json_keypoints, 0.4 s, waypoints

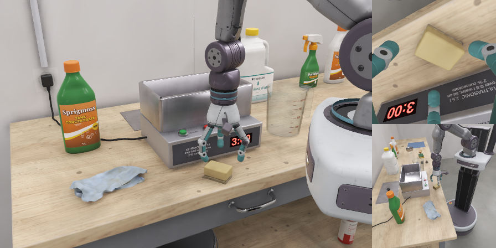R 331 -137 73, -1 0 -100, 98 -19 -1, 77, tips 0 -46 123, 39 23 123, -39 23 123. Camera 165 571 461, 31 -86 -40, -94 -34 -1
{"arm": {"points": [331.9, -137.4, 192.7, 282.9, -127.6, 73.2, 378.6, -146.3, 72.2], "thumb": [0.0, -45.7, 123.3], "index": [39.2, 22.6, 123.2], "middle": [-39.2, 22.6, 123.0]}}

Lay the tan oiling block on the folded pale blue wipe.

{"arm": {"points": [330.3, -135.9, 171.7, 285.6, -127.0, 52.1, 372.7, -144.1, 51.3], "thumb": [0.0, -40.7, 123.3], "index": [33.7, 19.1, 123.2], "middle": [-32.7, 19.2, 123.0]}}
